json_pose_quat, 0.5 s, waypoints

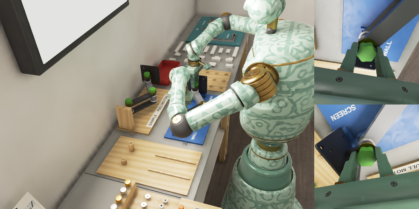R 429 -125 116, 0 0 -100, 12 99 0, 32. L 414 124 106, 0 0 -100, -100 -2 0, 32. Base. Camera -27 1202 1018, 38 -71 -59, -91 -41 -8
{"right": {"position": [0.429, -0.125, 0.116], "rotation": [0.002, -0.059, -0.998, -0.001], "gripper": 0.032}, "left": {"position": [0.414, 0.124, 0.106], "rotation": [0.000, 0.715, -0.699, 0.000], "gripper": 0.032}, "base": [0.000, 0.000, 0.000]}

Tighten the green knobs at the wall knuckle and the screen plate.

{"right": {"position": [0.429, -0.125, 0.117], "rotation": [-0.002, -0.188, -0.982, 0.000], "gripper": 0.001}, "left": {"position": [0.415, 0.124, 0.106], "gripper": 0.001}}
